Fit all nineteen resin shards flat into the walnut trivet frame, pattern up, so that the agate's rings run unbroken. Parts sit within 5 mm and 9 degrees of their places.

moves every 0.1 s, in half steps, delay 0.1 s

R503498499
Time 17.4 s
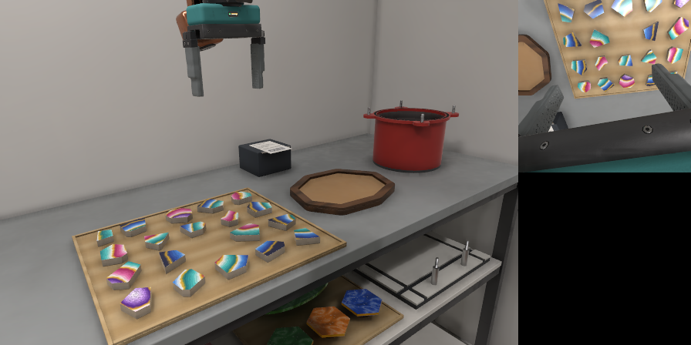C520 R485520405500600500422500437110

R498500499500502500500
R491504499500508500500
R470516501500520500500
R447532503500536500500
R422554505500552500500
R405570505500564500500
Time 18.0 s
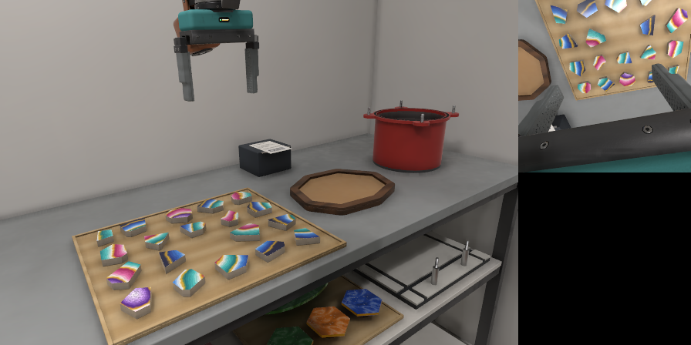C520 R480522405500600500416500446110

R392584506500570500500
R389594507500574500500
R390600505501574503500
R392602506501574503500
R392600506501574503500
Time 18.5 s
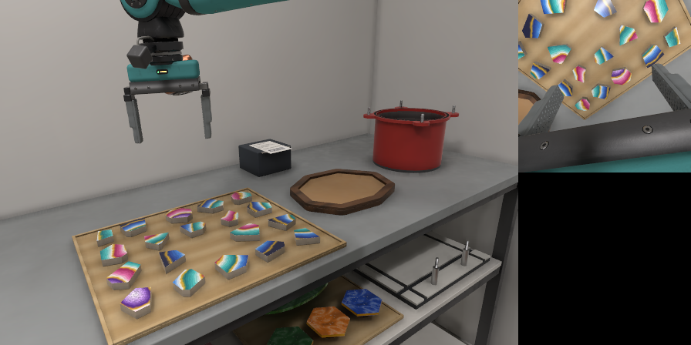C520 R456542406501600500400501497110

R389600507500574500500
R389600507500574500500
R391602508500574500500
R399598506501570503500
R409594506501562503500
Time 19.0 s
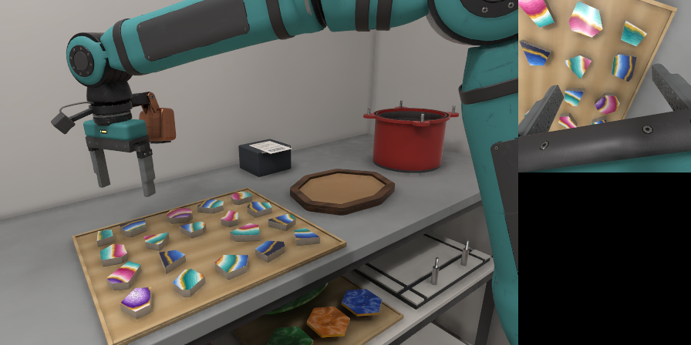C520 R428568408501600500419501558110

R432576504501548503500
R454550503499530502500
R480524501499516502500
hold
R500500500
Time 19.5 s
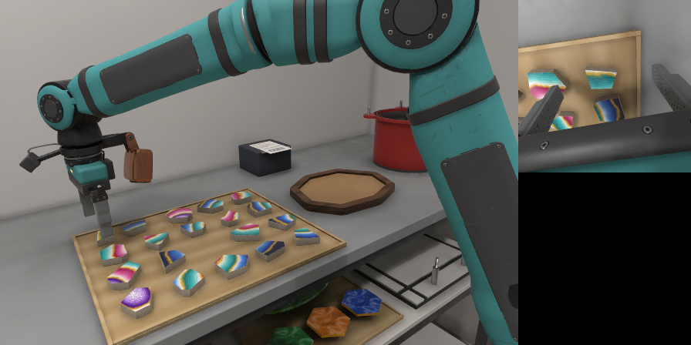C520 R416582409500600500439500579110

hold
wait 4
R506494499
R506492499
hold
R503496499
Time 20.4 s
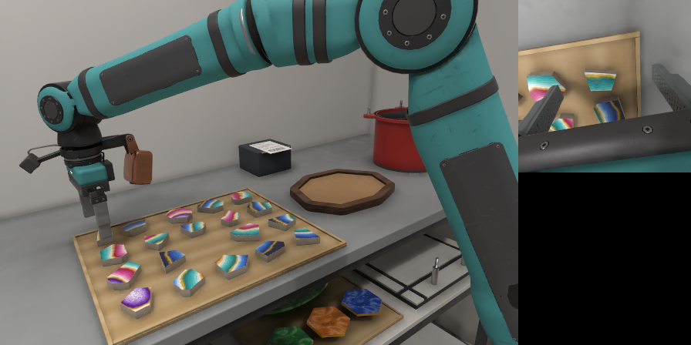C520 R416582408500600500439500579110

hold
hold
R506504499500500500460
R506510499501500498460
R508514498501500498460
R508512498500500500461
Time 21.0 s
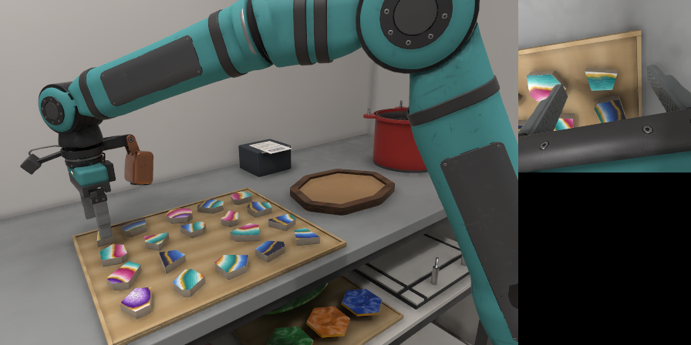C520 R416583408500600500439500579077

R508514498
R506516499
R503516499
R503512499
R503504499
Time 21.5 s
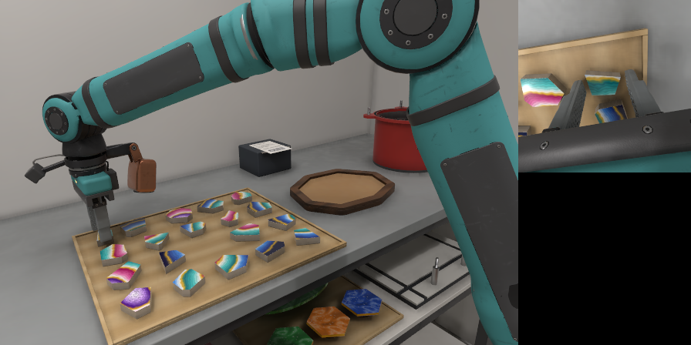C520 R417587408500600500439500579049

hold
hold
R503496499500500500460
R503496499500500500460
R503496499500500500460
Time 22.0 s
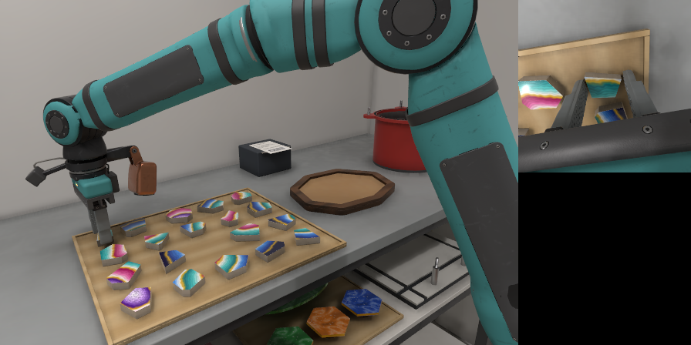C520 R417588408500600500439500579038

R502496501500500500490
R502498501500500500490
R503498499500500500490
hold
hold
hold
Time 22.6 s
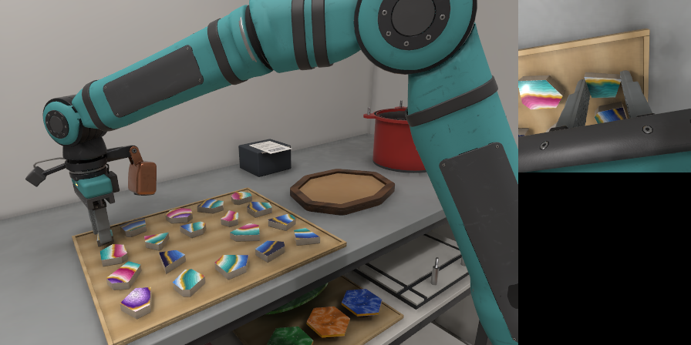C520 R417588408501600500439500579038

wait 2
R502486501
R502476501
R509462504502502501500
R524458511502506501500
R551460528500516500500
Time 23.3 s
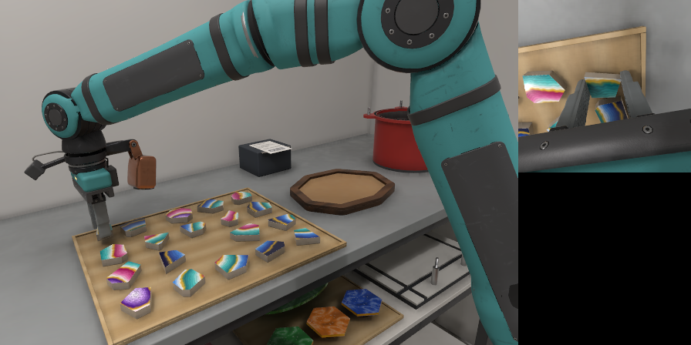C520 R418583409500600500440500580038

R581468545500528500500
R610478563500538500500
R627484572500544500500
R636490578500546500500
R637494579500546500500
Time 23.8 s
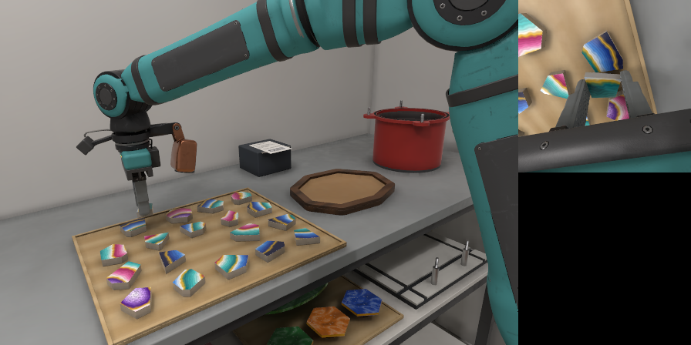C520 R441578423500600500465500594038

R637496579501546498500
R637498579501548498500
R637498579501548498500
R639496580501548498500
R639496580501548498500
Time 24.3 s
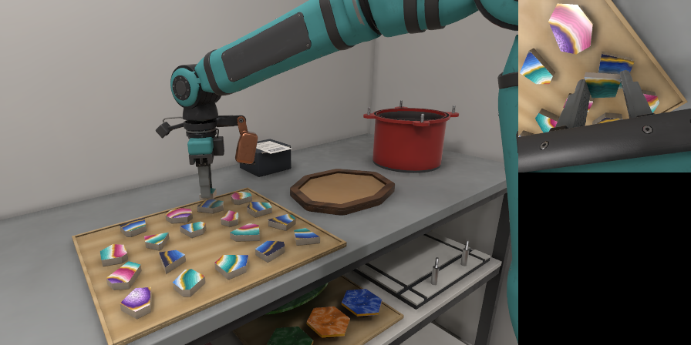C520 R469578439500600499498501600038

R639498580501548498500
R637498579501548498500
R637498579501548498500
R637496579501548498500
R639498580501548498500
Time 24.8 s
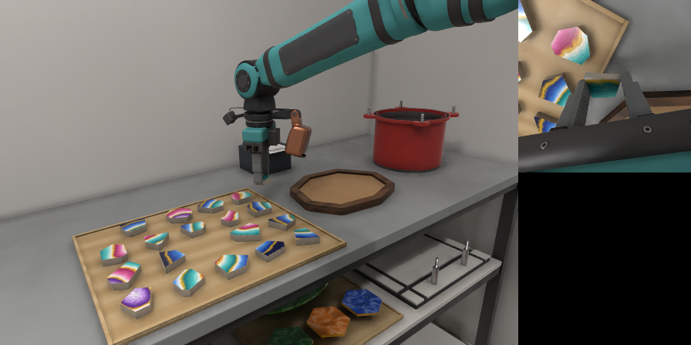C520 R502578459499600499538501592038

R639500580501548498500
R636500578501546498500
R625502573499542497500
R608506561499536497500
R576508545501526498500
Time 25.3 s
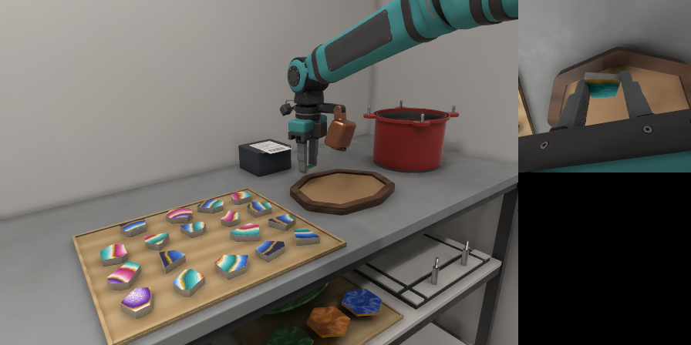C520 R529579475499600499565501576038

R548510525501516498500
R521508512501508498500
R507508505
hold
hold
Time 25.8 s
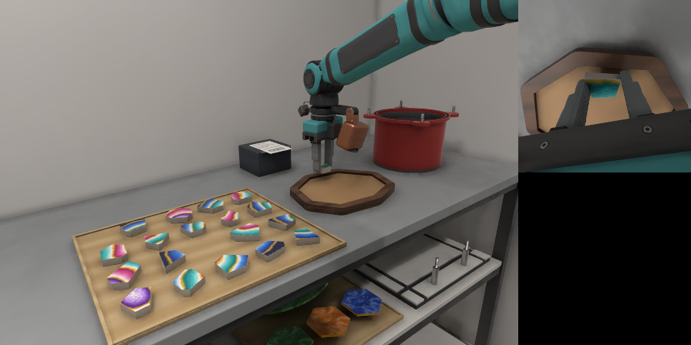C520 R537581480500600499573500569038

hold
hold
hold
R499498497
R498498496
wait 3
R501500498
R499504497
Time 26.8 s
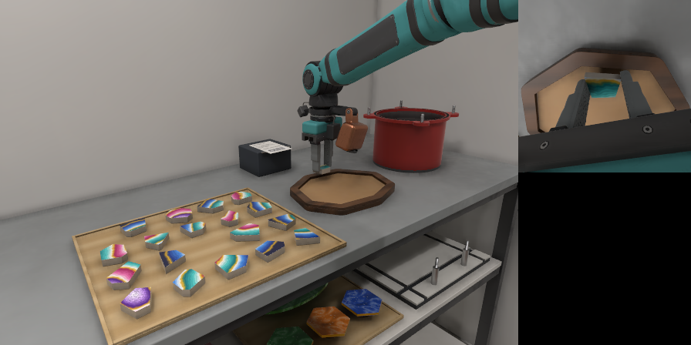C520 R537581479500600499573500569038

R499508497
R499508497
R501510498
R501510498
R501510498
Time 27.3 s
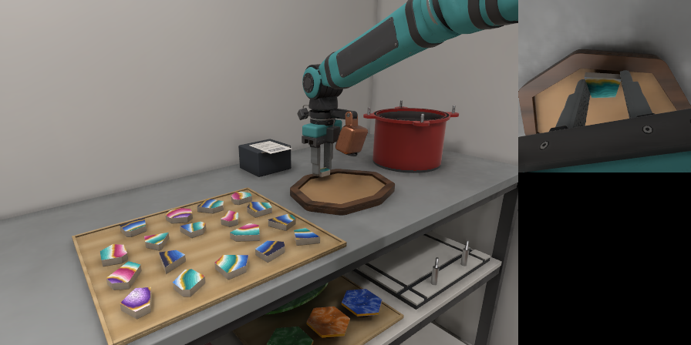C520 R537584479500600499573500569038

R501508498
R498508499
R497506501
R497504501
R500502500
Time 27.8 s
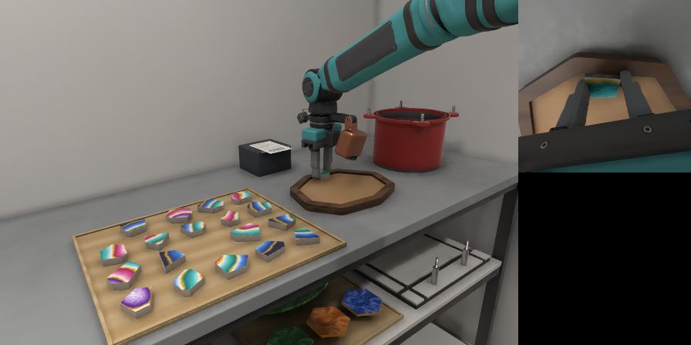C520 R536586480500600499573500569038

hold
hold
hold
R501498498502498501510
R501498498502498501505
hold
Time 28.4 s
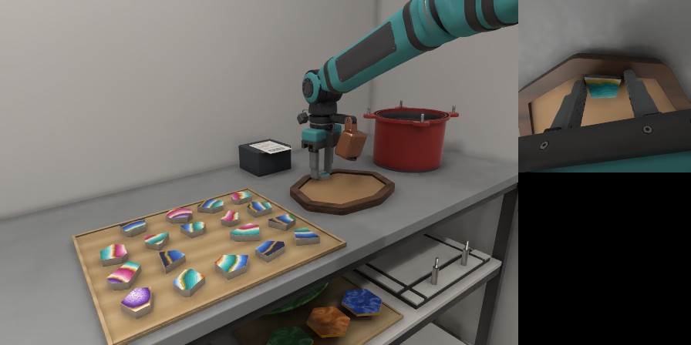C520 R537586480500600499572500569048

hold
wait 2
R499490497
R499480497
R493470493500496500500
R483466486500488500508
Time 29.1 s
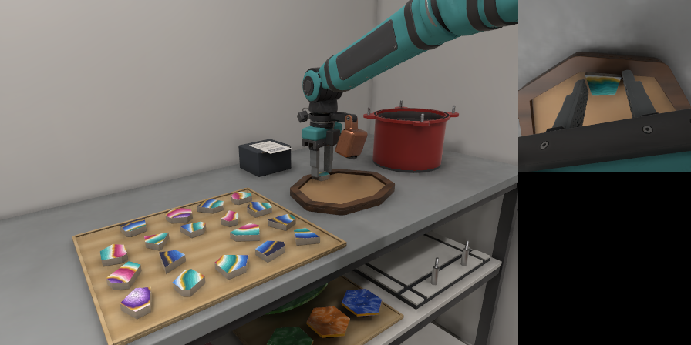C520 R536584480500600500572500569043

R459468465500470500500
R433472445500452500500
R408480423500436500500
R393488412500426500500
R386494405500420500500
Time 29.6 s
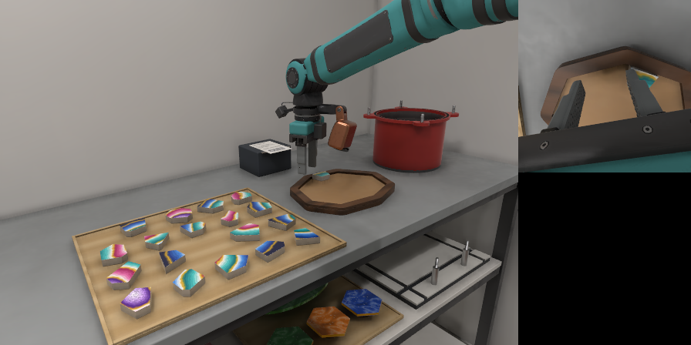C520 R523579469500600500547500588051

R384496404500418500500
R384498404499416502500
R384498404499416502500
R384498404499416502500
R384498404499418502500
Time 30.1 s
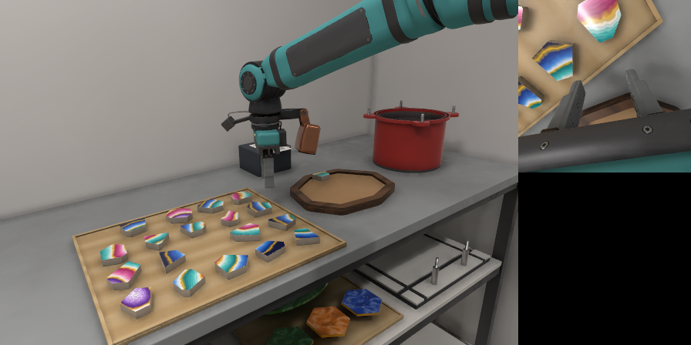C520 R495578445501600500477500597051

R384498404499418502500
R383498406499418502500
R384498404499418502500
R383498406499418502500
R386502405499416502500
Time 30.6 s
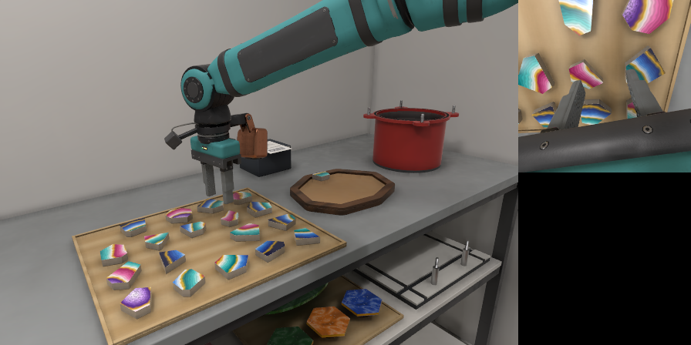C520 R468578424501600501423500564051

R386504408499418502500
R396508415499426502500
R410510426499436502500
R437514447499454502500
R461514469499472502500
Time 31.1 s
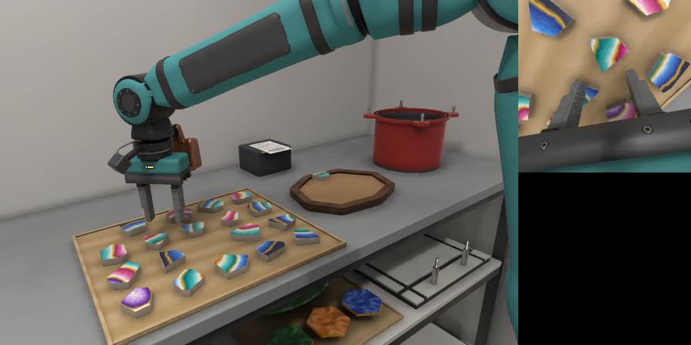C520 R447580407501600501401501517051

R485514487499488502500
R496512495
hold
R503502499
hold
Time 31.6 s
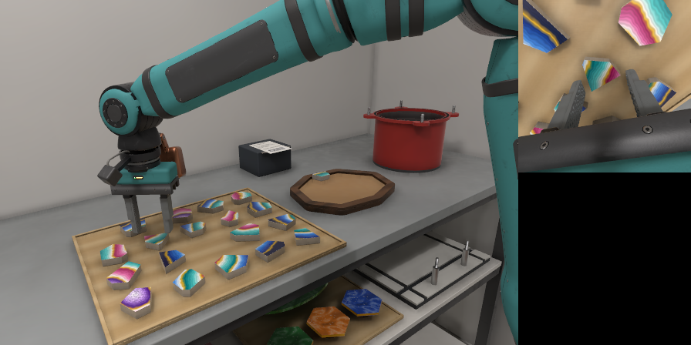C520 R444583404501600500400501509051

hold
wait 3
R503496502
hold
hold
hold
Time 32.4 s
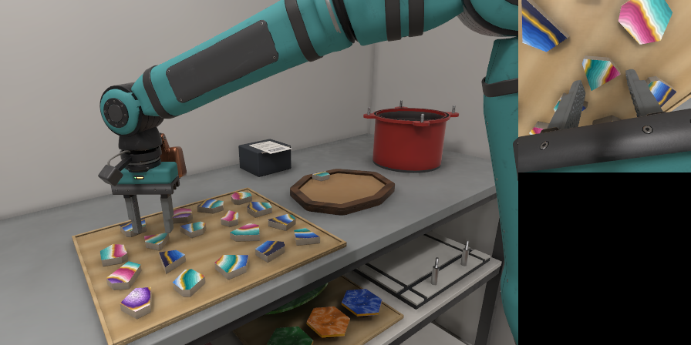C520 R444583404500600500400500509051

R504506501
R504514501
R504520501
R503518499
R503512499
hold
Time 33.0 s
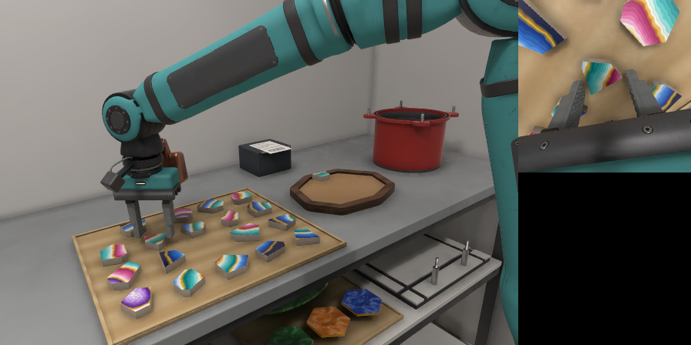C520 R444587404500600500400500509051

R501500498
R501498498500500500460
R503498499500500500460
R503498499500500500460
R503498499499500502490
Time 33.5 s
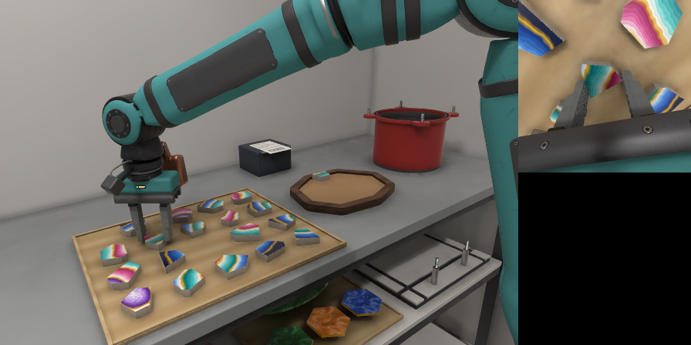C520 R444588404501600500400501509041

R503498499499500502490
R502498501500500500490
hold
hold
hold
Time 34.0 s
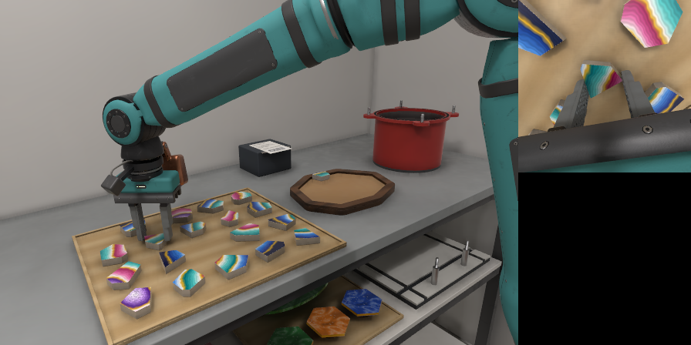C520 R444588404501600500400500509041

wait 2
R503488499
R504476501
R511462505500494500500
R521456512500482500500
R546460532499460502500
R572468551499438502500
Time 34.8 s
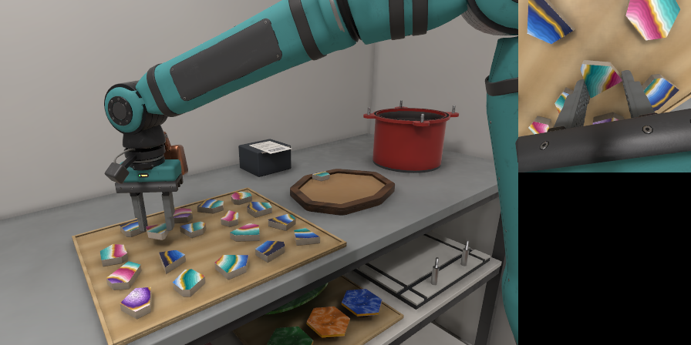C520 R446582406501600500400501502041

R599478572500416500500
R610484580502404501500
R618490585503396499500
R618494585500394500500
R617496587501396498500
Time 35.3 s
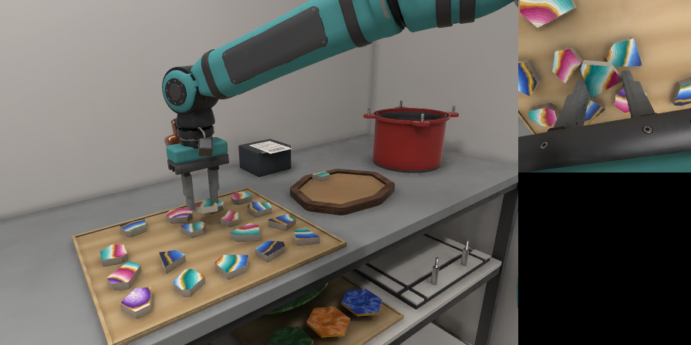C520 R471578424500600500427500431041

R616498586501398498500
R615498583503398499500
R613498582502398501500
R613498582500398500500
R613496582501400498500
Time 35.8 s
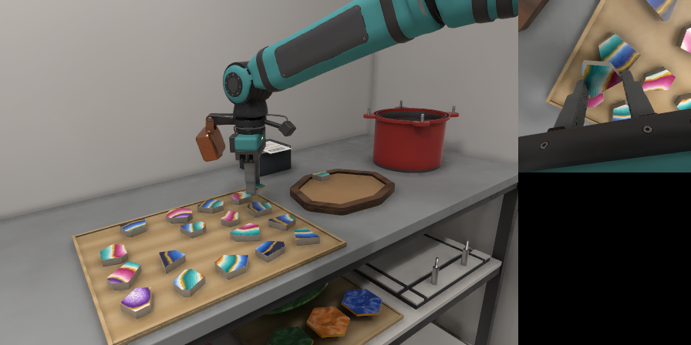C520 R496578444499600500499500400041

R613498582501400498500
R613500582501400498500
R611502583501400498500
R606504579501406498500
R594504569503416499500
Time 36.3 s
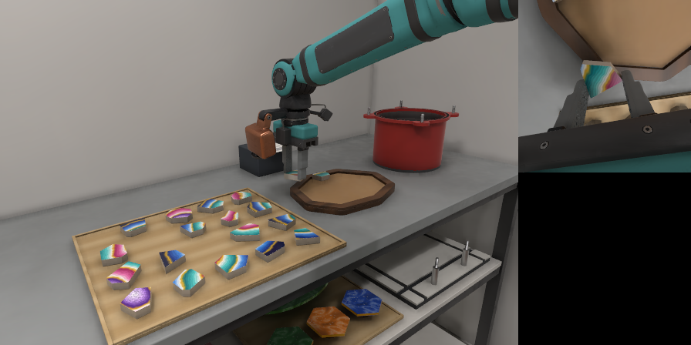C520 R519578461499600499564500424041

R568506549501438498500
R543508529501462498500
R517508514
R507508505501494498500
hold
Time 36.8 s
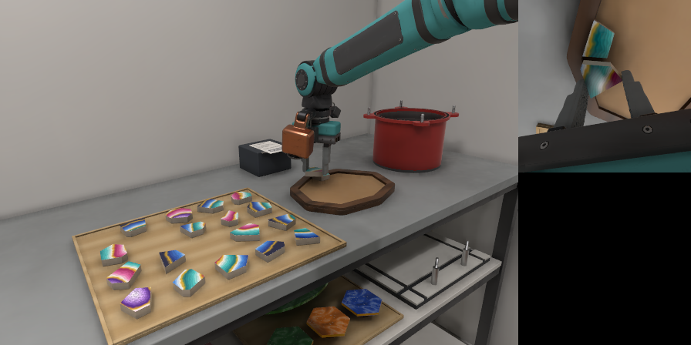C520 R531581470500600499588500452041

hold
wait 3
R498498499
R498498496
hold
hold
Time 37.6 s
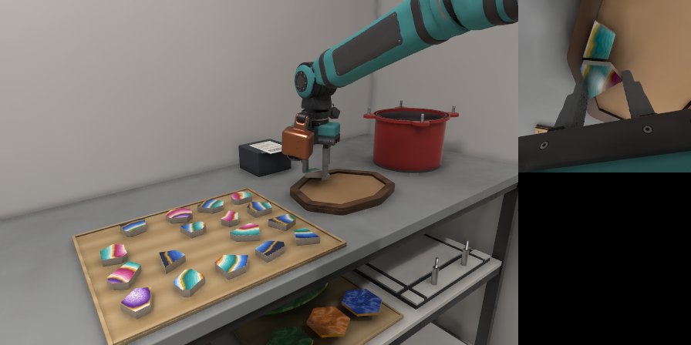C520 R531581470500600500588500452041

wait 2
R501500498
R501504498
R501506498
R499508497
R499510497
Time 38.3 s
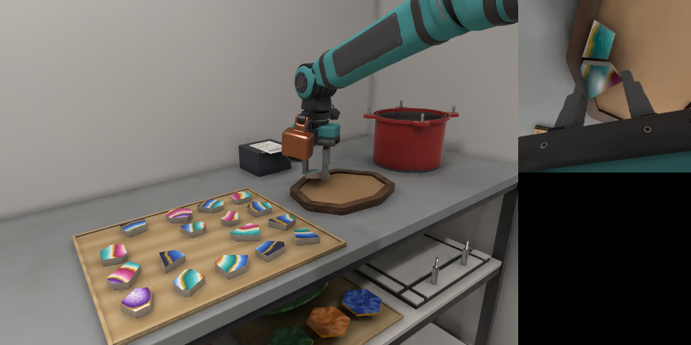C520 R531582470500600500588500452041

R499512497
R500510500
R500508500
R501506503
R501506503
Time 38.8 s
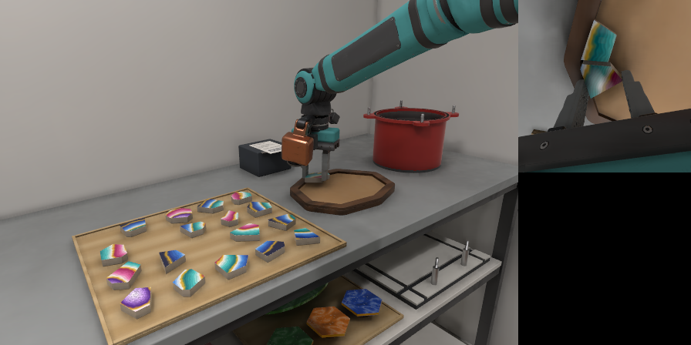C520 R531585470500600500588500452041

R501504503
R500502500
hold
hold
hold
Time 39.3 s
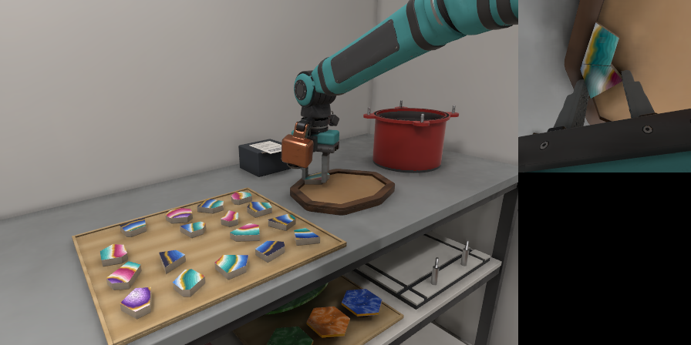C520 R531586470500600500588500452041

R501498498502500501510
R501498498502500501505
hold
hold
hold
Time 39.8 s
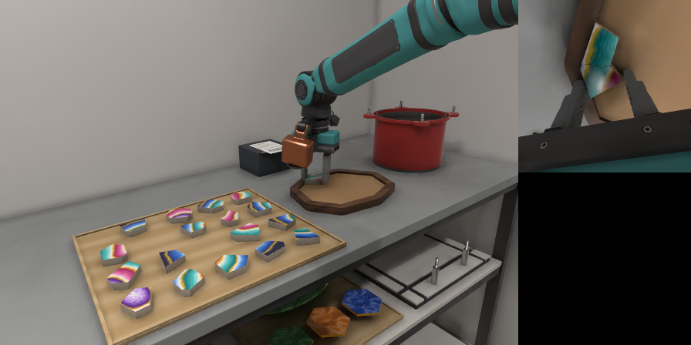C520 R531586470499600500588501452046

hold
R499490497
R499480497
R496470488500504500500
R492466476500510500513
R478470444500524500500
R466474411500540500500
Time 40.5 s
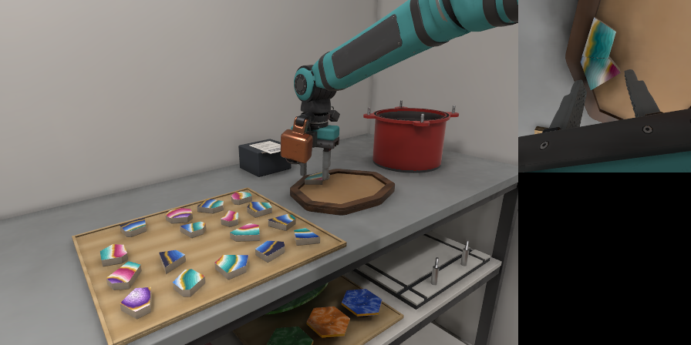C520 R530582469499600500587501450058

R452482378500554500500
R446486359500562500500
R442494347499566502500
R442496344499568502500
R440498343499570502500
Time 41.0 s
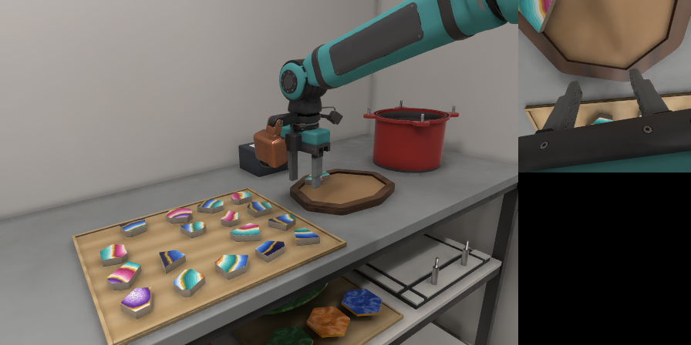C520 R520578443500600501560501420059

R439498345499570502500
R440502346499568502500
R441504349499566502500
R446508359496562502500
R452510378496554502500
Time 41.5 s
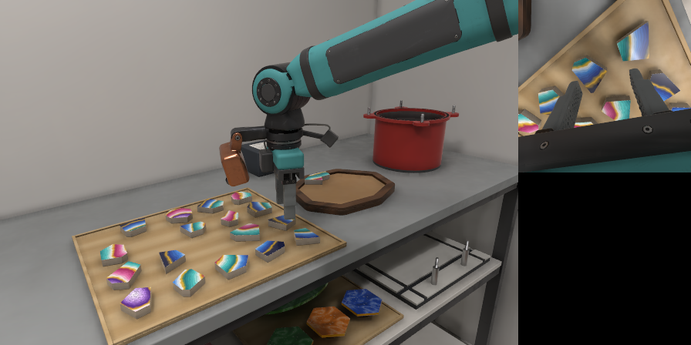C520 R506579408501600502511501401059

R468514413496538502500
R481516446499524502500
R492514476
R498512492
hold
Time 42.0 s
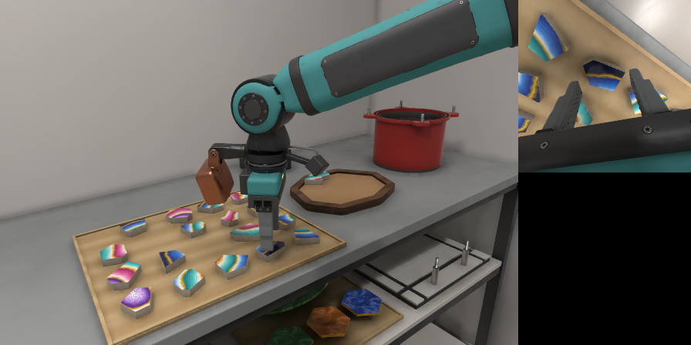C520 R499582390500600501482501402059

hold
R501498498
hold
hold
R501508498
R503516499
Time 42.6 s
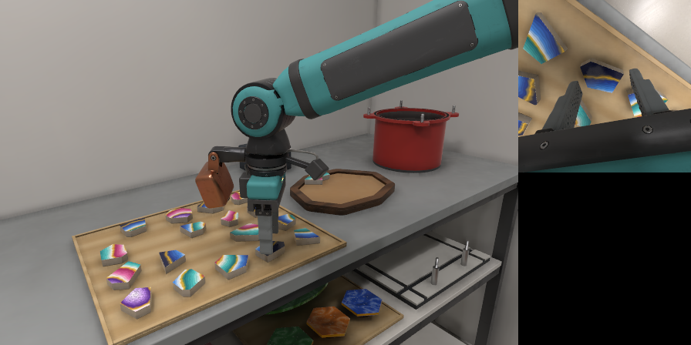C520 R499583389500600500482500402059

R503522499
R502518501
R500512500
R500506500
R501502498
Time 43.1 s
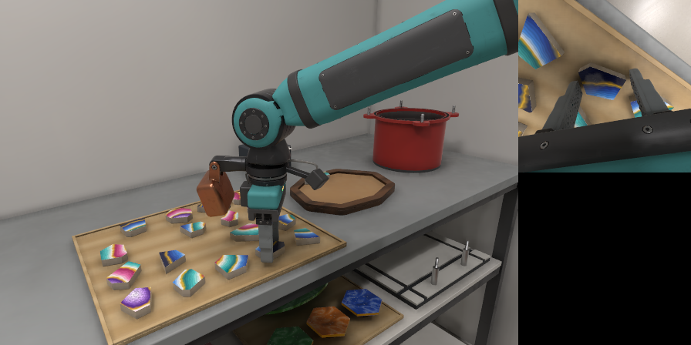C520 R499588389500600500482500402059

hold
R501498498500500500460
R501498498500500500460
R501498498500500500460
R503498499500500500490
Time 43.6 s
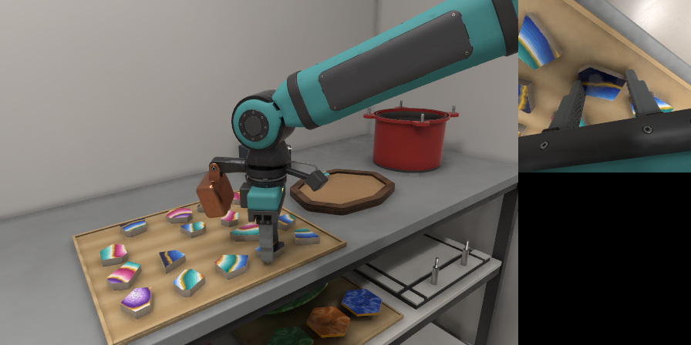C520 R499588389500600500482500402049

R503498499500500500490
R503498499500500500490
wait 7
R502498501
hold
hold
hold
R501488498
R503476499
R508464506
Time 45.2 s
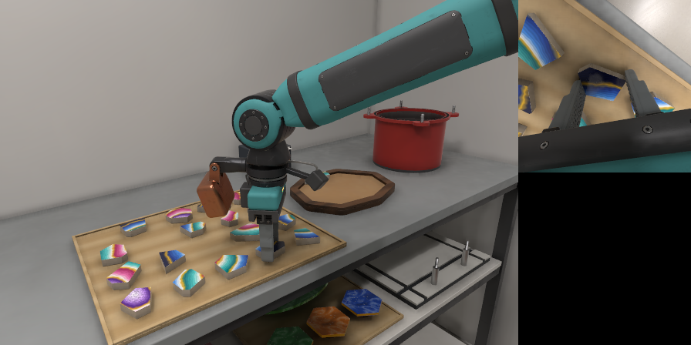C520 R499587390500600500482500402049

R519458515
R542462538500498500500
R567468562500496500500
R590478588500494500500
R604486603501494498500
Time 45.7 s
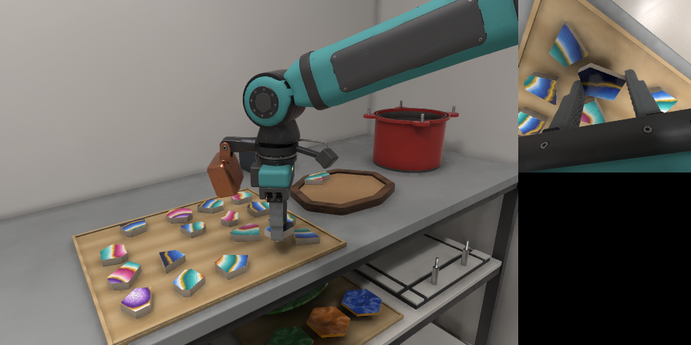C520 R505580396500600500483500401049

R612492610501494498500
R614498614503494499500
R614498614503492499500
R615500612504492498500
R615498612502492497500
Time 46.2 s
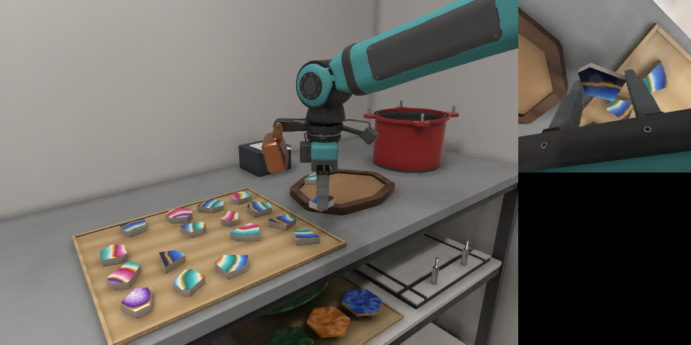C520 R529578420499600499488499401049

R615500612502494497500
R614500614502494497500
R612502613502494497500
R604504603502492497500
R590508588501494498500
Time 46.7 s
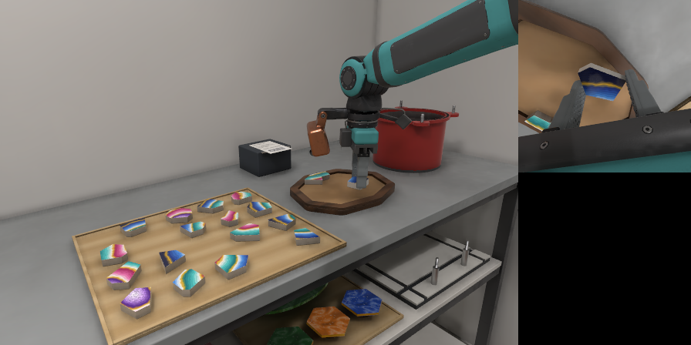C520 R554578445499600500493499400049

R565508561
R540510537501498498500
R519508515
R505506506
R502504501
